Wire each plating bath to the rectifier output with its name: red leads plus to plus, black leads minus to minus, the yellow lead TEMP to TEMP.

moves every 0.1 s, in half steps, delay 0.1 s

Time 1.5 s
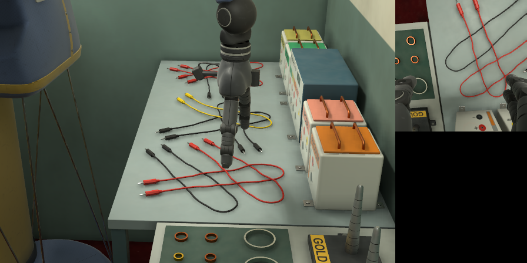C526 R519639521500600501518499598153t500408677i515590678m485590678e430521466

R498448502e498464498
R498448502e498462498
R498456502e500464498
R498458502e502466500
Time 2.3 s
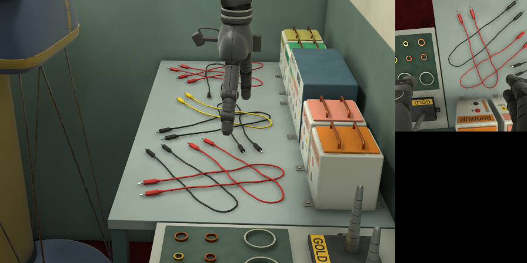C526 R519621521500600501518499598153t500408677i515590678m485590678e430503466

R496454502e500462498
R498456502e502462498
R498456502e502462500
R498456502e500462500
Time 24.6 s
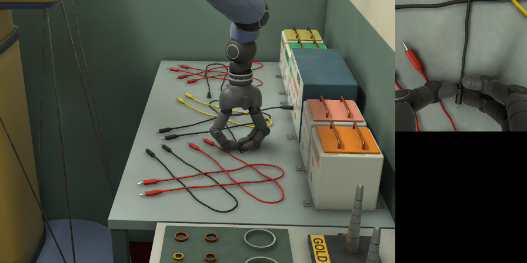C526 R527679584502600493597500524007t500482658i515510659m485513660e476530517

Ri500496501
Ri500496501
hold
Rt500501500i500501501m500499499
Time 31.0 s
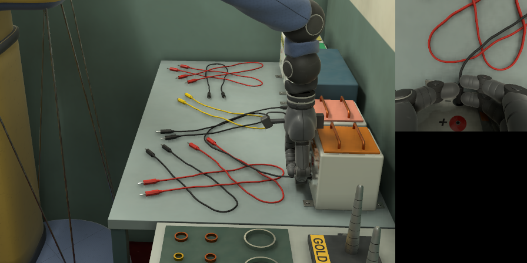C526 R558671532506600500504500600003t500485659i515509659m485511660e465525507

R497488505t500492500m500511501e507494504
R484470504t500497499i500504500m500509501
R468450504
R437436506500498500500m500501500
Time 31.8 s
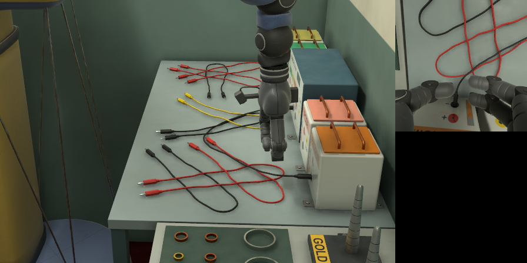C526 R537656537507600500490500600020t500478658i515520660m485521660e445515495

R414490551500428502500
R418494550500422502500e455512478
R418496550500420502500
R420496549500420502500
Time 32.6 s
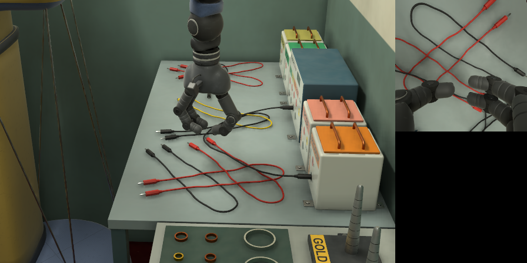C526 R504654556503600506408501540020t500478658i515520660m485520660e430517489

R423502555500422502500
R426504556502422501500e504500499
R427508560502424501500
R429518570500432502500
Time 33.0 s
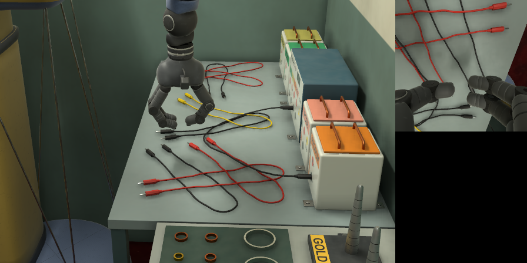C526 R486655569499600506403501476020t500478658i515520660m485520660e431517489

R437532576500444502500
R462542570500466502500
R485542553500486502500
R496526532502496500500e519524510
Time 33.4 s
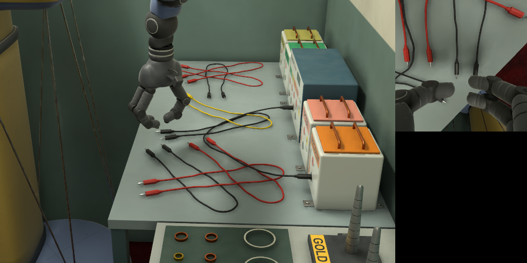C526 R476663584496600505417499444020t500478658i515520660m485520660e445522495

Re491514496
hold
R498494500500500500500
hold
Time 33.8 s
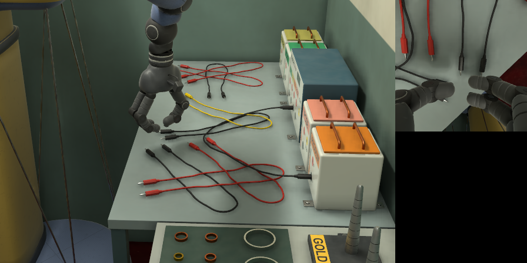C526 R475666586496600506417500444020t500478658i515520660m485520660e445524495

R504500501
R516516483497500503500e491522496
R529534468493500504500e498534500
R528550466493500504500e513530509
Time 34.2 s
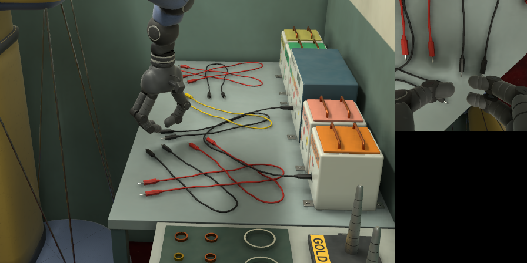C526 R477667585495600505418499443020t500478658i515520660m485520660e445525495

R524552473493498504500
R511544487
R502530500
R497516503
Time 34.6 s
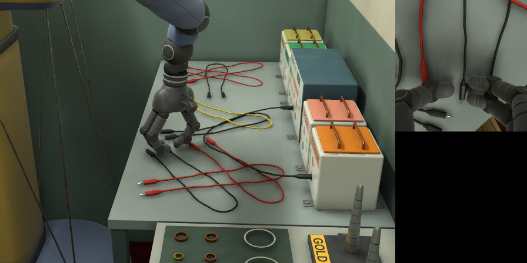C526 R482678578492600500418493443020t500478658i515520660m485520660e450531498

hold
Rt500502501i500495500m500495500
hold
Rm500495500
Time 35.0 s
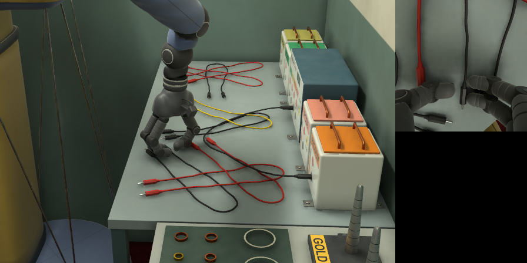C526 R482680579493600500418494443016t500480657i515518660m485519660e450532498

Rt500502502i500496501m500495500
Rt500502502i500496501m500495500
Rt500502502i500496501m500495500
Rt500503501i500495500m500495500
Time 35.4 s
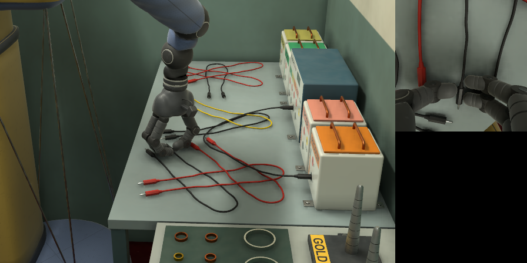C526 R483680579493600500418494443008t500483657i515513660m485513660e450532498

Rt500498501i500495500m500500499
Ri500495500m500501500
Ri500495500
Ri500495500
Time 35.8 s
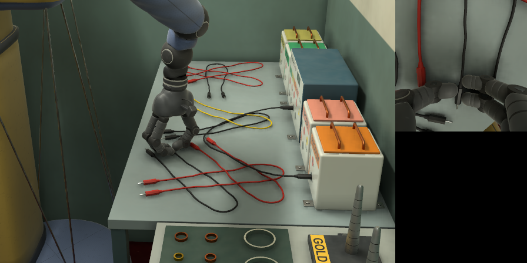C526 R482680579493600500418494443006t500483657i515509660m485512660e450532498

hold
Rt500500501i500500501m500499499
Rt500508497i500494497m500492496
Rt500516492i500488493m500486492
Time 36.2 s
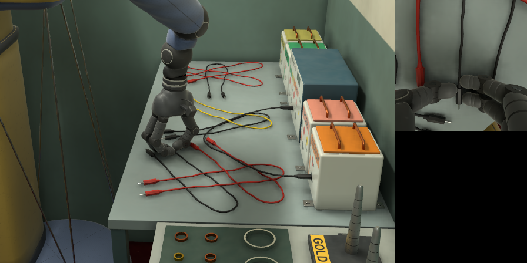C526 R482680578493600500418494443005t500482657i515507660m485513660e450532498

Rt500522487i500483489m500482489
Rm500482489
Ri500483490
hold
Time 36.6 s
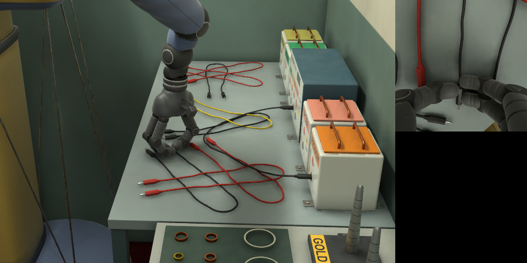C526 R482680579493600500418494443001t500485657i515507659m485511659e450532499

hold
R500464502500504500500
R505426503500512500500
R515402502500532500500t500521486i500482489m500482490e472452480
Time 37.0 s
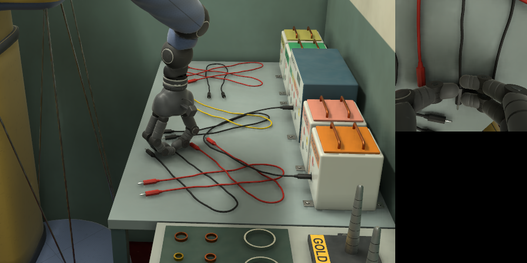C526 R483675578493600501417494445001t500485657i515507660m485510659e447529497

R523402500500556500500
R545420497500572498500
R561446495500580498500
R575468493500582498500e502490500
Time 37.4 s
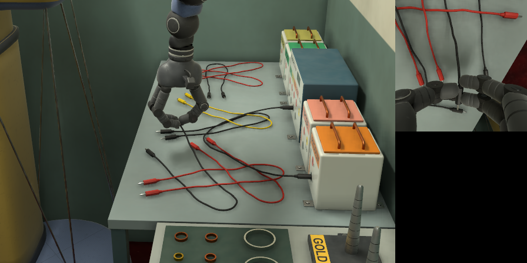C526 R488659578494600503403495477001t500485658i515507660m485510660e443523494

R579480492500582498500e512494505
R579488494500582498500e519498510
R579494494499582496500e519506510
R579496494499580496500e521508511
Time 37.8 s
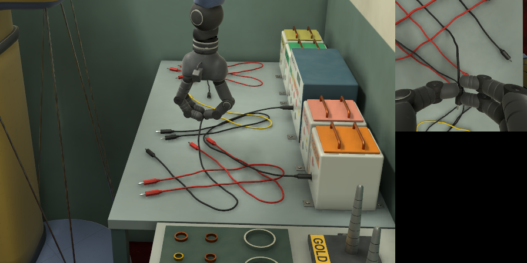C526 R508654576499600506410496544001t500485658i515507660m485510660e448522496

R577500493497580497500e529508515
R579502494497582497500e536512522
R580508496497582497500e539514523
R581514496497580497500e544518528
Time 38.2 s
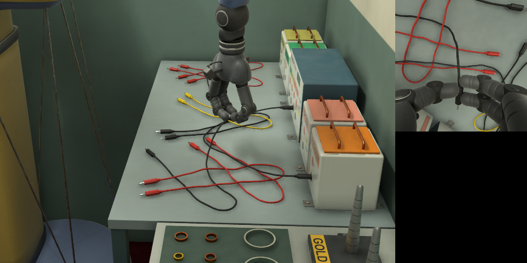C526 R525655574503600504452498588001t500485658i515507660m485510660e456524501

R587522494497574497500e553522536
R590542496497552497500t500522486i500481488m500481489e558530543
R584560497497530497500e557538545
R565558498
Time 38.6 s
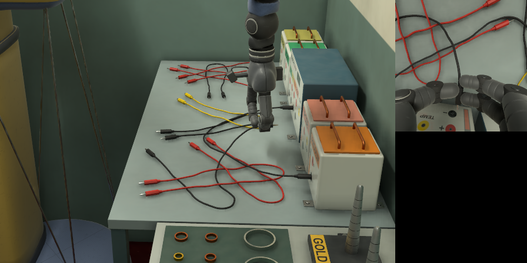C526 R545663573505600501496499600001t500485658i515507661m485510660e468529510

R543542499
R519520501500500498500t500523484i500480487m500480488
R502504501
hold
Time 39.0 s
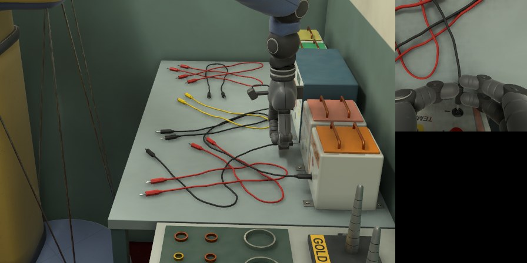C526 R553671572505600500500500600000t500485659i515506661m485510660e472533514

Rt500522485i500481487
Rt500519488i500484490m500483491
Rt500517489i500485490m500485491
hold
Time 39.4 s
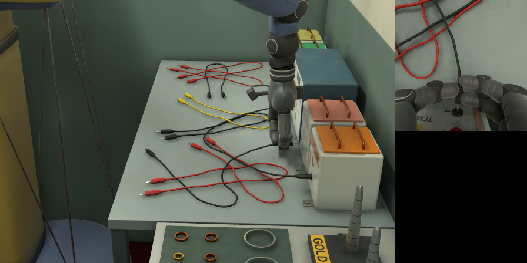C526 R553671572506600500499500600000t500485659i515506661m485510661e472533514

R496496501i500485490m500485491
hold
hold
hold
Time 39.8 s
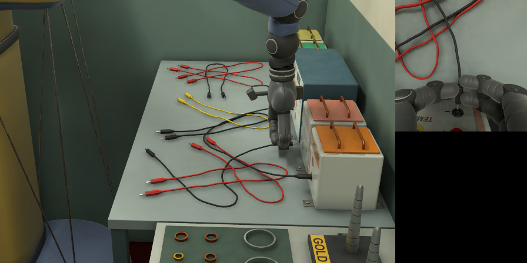C526 R553671572506600500499500600001t500485659i515506661m485510661e472533514

R500498502
R505500505498498499500
R508500506
R509500504
R509502502
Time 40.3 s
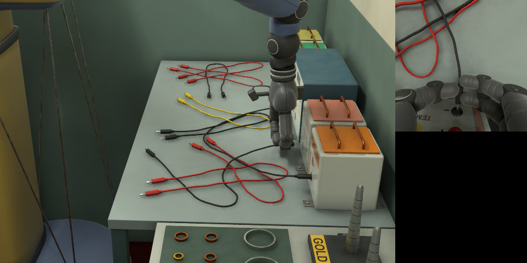C526 R554671573506600499499501600001t500485659i515506661m485510661e473533515

R509502502
R509502502
R509498502
R509496502t500518488i500484490m500484491
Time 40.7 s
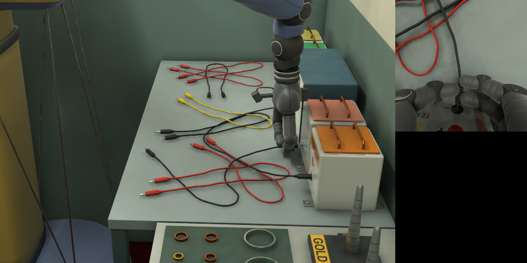C526 R556672572506600500499501600001t500485659i515506661m485510661e474534516

R511494501t500520487i500483489m500483490
R513494501t500522485i500481487m500481488
R517492502t500523483i500480486m500480487
R515492502
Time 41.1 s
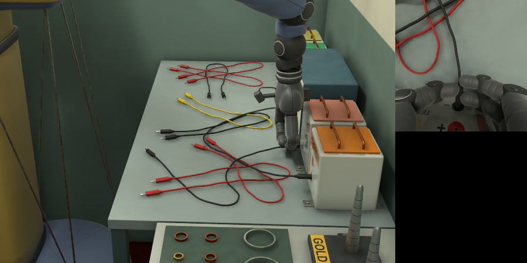C526 R558672572506600499499501600000t500485659i515506661m485510661e475534517

R519490503
R523488502
R525486502
hold
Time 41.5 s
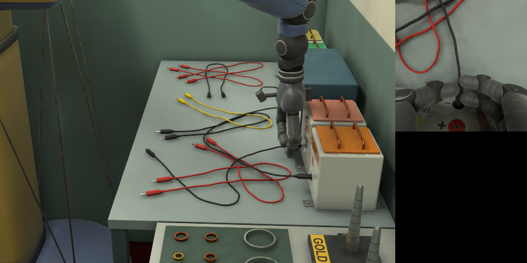C526 R558672572506600499499501600000t500485659i515506661m485510661e476534518

R517490504
hold
hold
R509490504t500523484i500481487m500480487
R501490504t500515490i500490492m500489492e497494497
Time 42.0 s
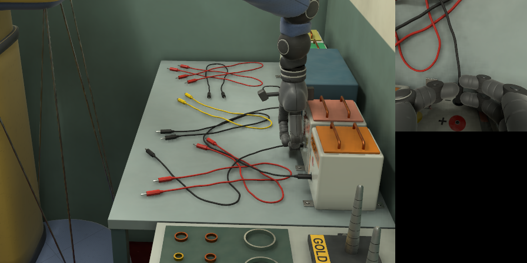C526 R559671572506600499499501600000t500485659i515506661m485510661e476534518

Rt500502496i500505497m500502497e497494497
Rt500494499i500513499m500510499
Rt500493499i500514499m500511499
R495488505t500492501i500512501
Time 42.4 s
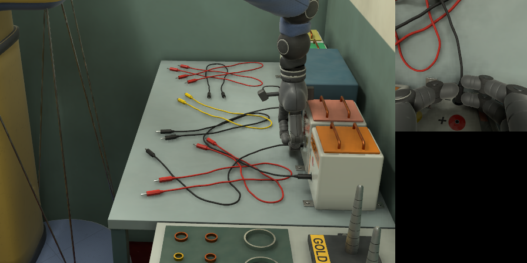C526 R560671572506600499499501600005t500484658i515510659m485512659e476533517

R480470503t500497500i500505500m500504500
R464448503i500501500
R429434504500496500500t500501500i500499500
R398436505500488500500e440466449
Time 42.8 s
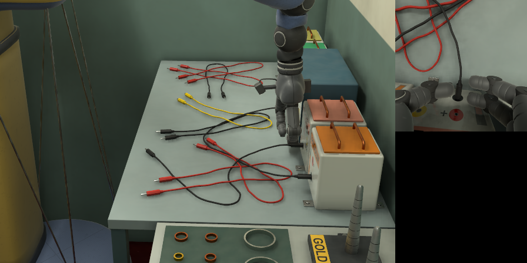C526 R555663573507600499498501600021t500478658i515521660m485521660e470529511

R384454507500466502500e430472446
R383472511500442502500e432482451
R391488509500426502500e438490460
R401492509500418502500e444492467
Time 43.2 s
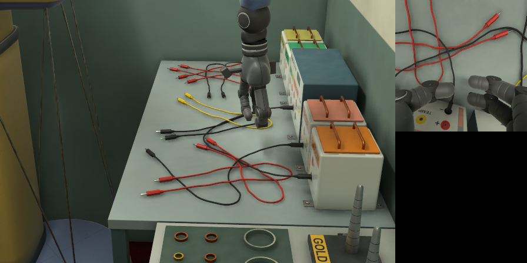C526 R530655574507600501468501595020t500478659i515520660m485521660e455523501

R404496510501414504500e447492468
R404494510501414504500
R403496508500416502500
R403498508500416502500
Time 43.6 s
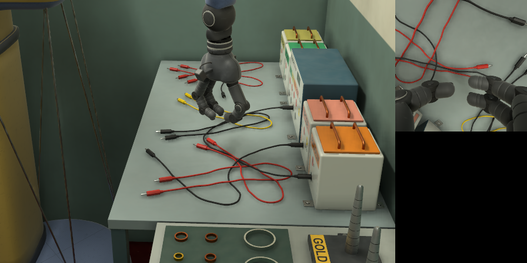C526 R510654576505600505418501557020t500478659i515520660m485521660e444522494

R405498510500416502500e453500479
R405500510500416502500e459498484
R408500511500416502500e458500482
R405504510500416502500e459504484
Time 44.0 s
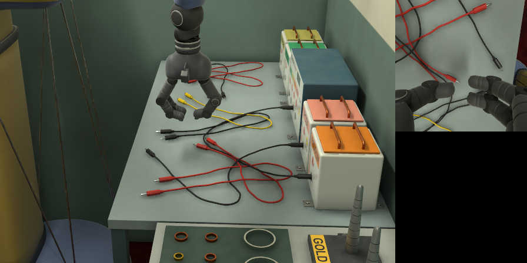C526 R492655577501600506400501506020t500478659i515520660m485521660e437522491

R398512512500422502500e459510486
R396522512500434502500e462514487
R426540510500458502500e482518494
R463554509500480502500e502524501
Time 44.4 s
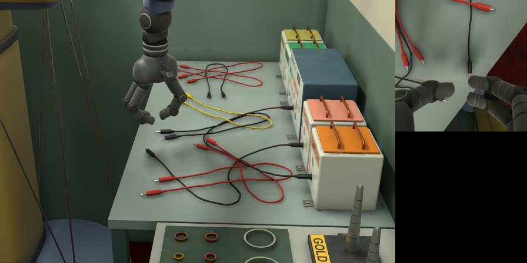C526 R469659579497600505415500448020t500478659i515520660m485521660e429525488

R487538505
R497514503
hold
hold
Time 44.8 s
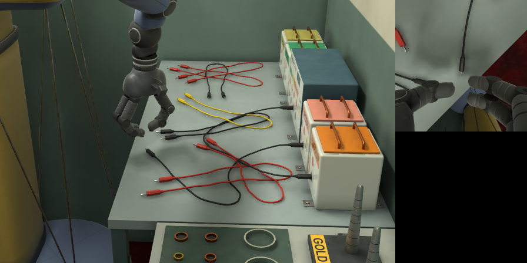C526 R466666579496600505418500443020t500478659i515520660m485521660e431527489

hold
R499496502
hold
R499496502
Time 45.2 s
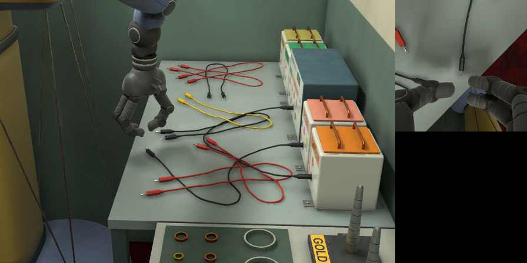C526 R466666580496600506417500444020t500478659i515520660m485521660e431527489

hold
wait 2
R514516482
R528534464500502500500
R526548463500504500500
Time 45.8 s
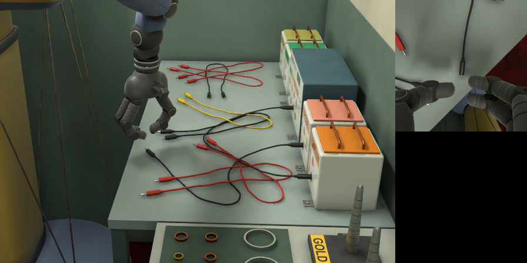C526 R468668577496600505417500444020t500478659i515520660m485521660e430527489

R517550471500504498500
R509544485
R503530497
R499514502
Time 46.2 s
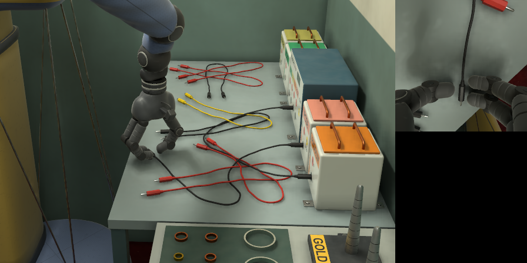C526 R472679571496600506416500445020t500478659i515520660m485521660e431531490

hold
R499500502
Rt500503500i500497501m500496500
Rt500504500i500496501m500495500
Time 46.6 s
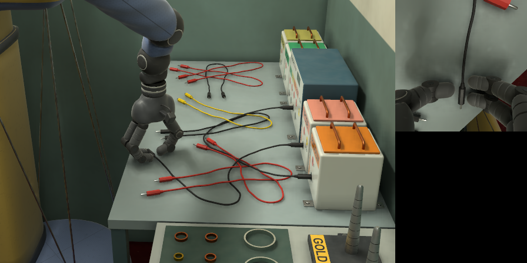C526 R472680571497600505416500446019t500479658i515519659m485520660e431532489

hold
Rt500503500i500496501m500495500
Rt500503500i500496501m500495500
Rm500495500
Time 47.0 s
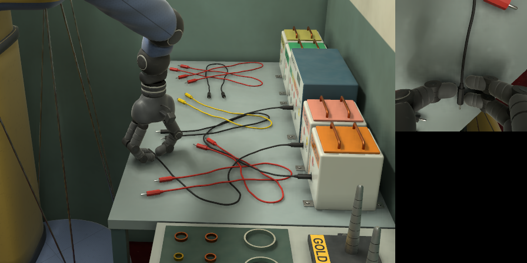C526 R472680571497600505416500446009t500483658i515514659m485514660e431532489

Rt500503500i500496501m500495500
Rt500498500i500496501m500501500
Rm500501500
Ri500496501
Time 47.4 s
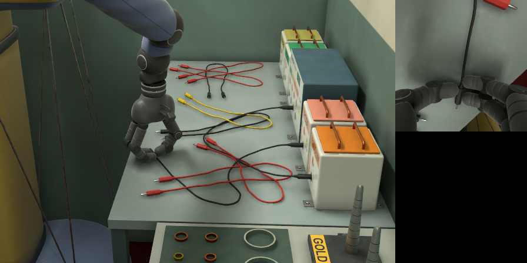C526 R472680571497600505416500446007t500483658i515510659m485513660e431532489

Ri500496501
Ri500496501
Ri500496501
Ri500496501
